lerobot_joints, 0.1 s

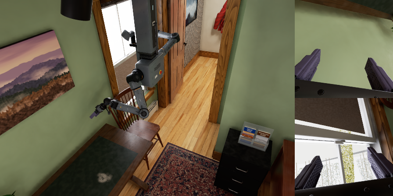R joints 43 121 -46 102 -23 57 80, 413 -531 1395, 59 60 -54, -71 71 0, 94. L joints -31 14 41 135 -12 -67 4, 325 587 1118, 51 62 -59, -34 78 53, 94. Torso joints 732. Base. Camera -872 1442 2287, 44 -67 -60, -87 -49 -8
{"right_j1.pos": 42.7, "right_j2.pos": 121.1, "right_j3.pos": -45.8, "right_j4.pos": 101.7, "right_j5.pos": -23.4, "right_j6.pos": 57.1, "right_j7.pos": 80.0, "right_grip.pos": 100, "left_j1.pos": -30.9, "left_j2.pos": 14.1, "left_j3.pos": 41.4, "left_j4.pos": 134.9, "left_j5.pos": -12.0, "left_j6.pos": -67.4, "left_j7.pos": 4.1, "left_grip.pos": 100, "t1.pos": 732.4, "forward.pos": 0.0, "left.pos": 0.0, "turn_left.pos": 0.0}

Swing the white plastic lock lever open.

{"right_j1.pos": 42.7, "right_j2.pos": 121.2, "right_j3.pos": -45.8, "right_j4.pos": 101.8, "right_j5.pos": -23.5, "right_j6.pos": 57.1, "right_j7.pos": 80.0, "right_grip.pos": 100, "left_j1.pos": -30.9, "left_j2.pos": 14.1, "left_j3.pos": 41.5, "left_j4.pos": 134.9, "left_j5.pos": -12.2, "left_j6.pos": -67.4, "left_j7.pos": 4.1, "left_grip.pos": 100, "t1.pos": 732.4, "forward.pos": 6.6, "left.pos": -5.9, "turn_left.pos": 0.3}
